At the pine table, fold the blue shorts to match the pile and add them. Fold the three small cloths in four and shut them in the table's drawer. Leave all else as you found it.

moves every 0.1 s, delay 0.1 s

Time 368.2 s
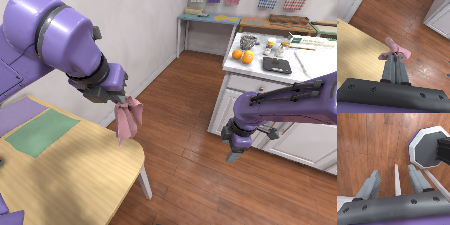C545 R557621318500600500492500400066e554511255 L467565326504588547600500492005e393557290 E505545

B526498416
R501500499 B526498417
B525498419
B523498424
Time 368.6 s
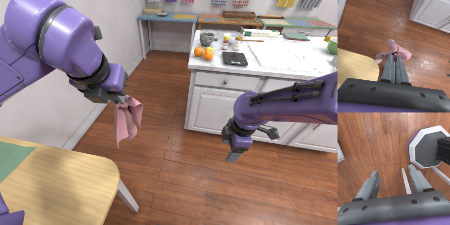C545 R557621317500600500492500400066e554511254 L467565326504588547600500492005e393557290 E505545

B521498432
B518498440
B516499451
B512499462
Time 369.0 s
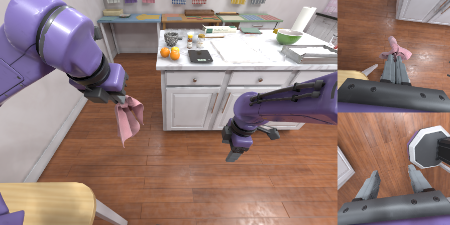C545 R557621317500600500492500400066e553511254 L467565325504588547600500492005e392557289 E505545

L498499499 B508499475
R498499500 B504499487
L498499498 B506499497
B514499500
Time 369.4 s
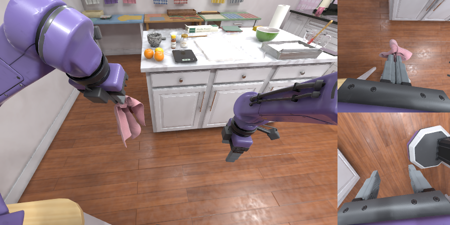C545 R557621317500600500492500400066e553511254 L467565325503588547600500492005e392557289 E505545

B527499501
B540500502
B552500503
L500502504 B560500502
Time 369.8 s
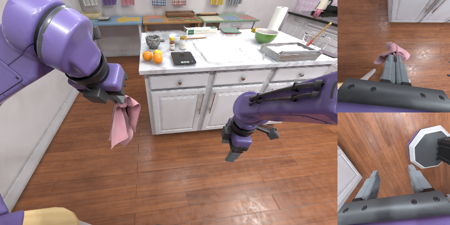C545 R557621318500600501492501400066e554511256 L467565326504588548600500492005e392557291 E505545

B566500501
B568500502
B568500501
B564500500
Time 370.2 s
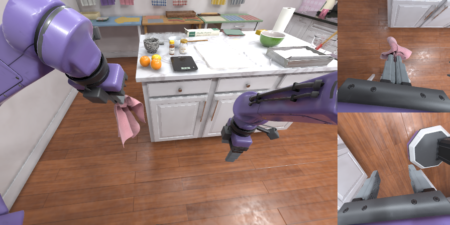C545 R557621318500600500492500400066e554511255 L467565326504588547600500492005e392557290 E505545

B558500500
B549500500
B538500500
B525500500
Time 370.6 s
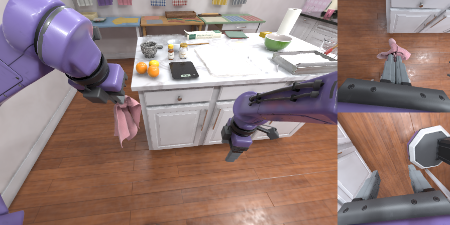C545 R556621317500600500492500400066e553511254 L467565325504588547600500492005e392557288 E505545

B512500501
B505500504
B505500510
B511500519
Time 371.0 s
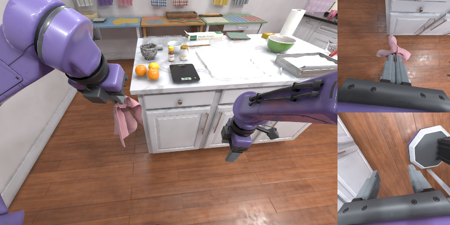C545 R556621317500600500492500400066e553511254 L467565325504588547600500492005e392557289 E505545

B517500529
R499502504 L499502504 B523501539
B528501549
L498500499 B532502557
